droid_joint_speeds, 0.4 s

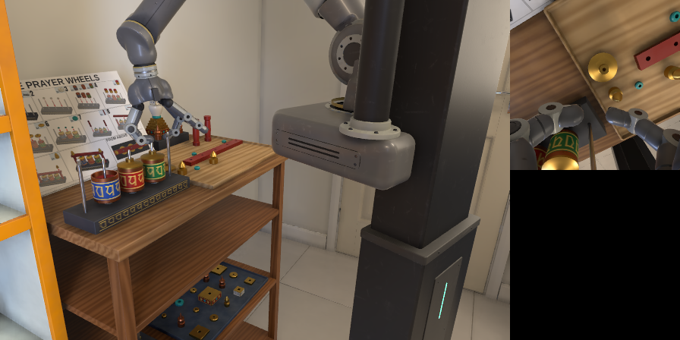R joints -10 38 18 100 -36 58 125, 565 193 106, -4 -11 -99, -19 -97 11, 26, tips 0 -26 158, 30 124 157, 0 23 160, -30 125 157. Torso joints 833. Base. Camera -381 669 396, 71 -62 -34, -65 -76 2

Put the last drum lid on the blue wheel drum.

[0.08, 0.26, -0.07, -0.11, -0.09, -0.21, -0.10, 0.83, 0.000, 0.000, 0.000, 0.000, 0.000, 0.000, 0.000, 0.000, 0.000, 0.000, 0.000, 0.000, 0.004, 0.000, 0.000, 0.000]
